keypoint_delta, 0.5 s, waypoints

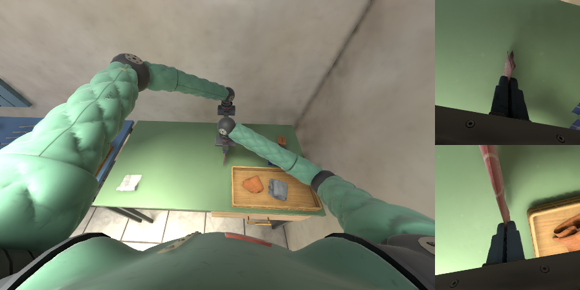R 44 703 491, 1 100 0, 100 -1 -6, 2. L 57 702 743, 1 100 0, 100 -1 -6, 2. Base. Head 0 52. Camera 1667, 0 80 61, 100 0 0

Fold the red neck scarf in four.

R469497491504501499495501500 L467498491495500500504500500 B500500500 E501500
